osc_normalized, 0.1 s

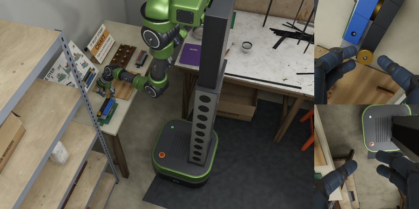R 195 -77 1051, 0 0 -100, -100 -1 0, 27, tips 0 -22 146, 12 21 147, -12 22 146. L 508 129 882, 0 0 -100, 93 37 0, 30, tips 0 25 146, 12 -23 147, -12 -23 147. Base. Camera -237 1089 2369, 23 -54 -81, -94 -34 -4

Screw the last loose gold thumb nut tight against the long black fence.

[0.000, 0.000, 0.000, 0.000, 0.000, 0.000, 0.57, 0.000, 0.000, 0.000, 0.000, 0.000, 0.000, 0.000, 0.000, 0.000, 0.002, 0.001, 0.028, 0.000, 0.000, 0.000, 0.50, 0.000, -0.008, -0.008, 0.000, 0.000, 0.000, 0.000, 0.000, 0.000, 0.000, 0.000, 0.000]
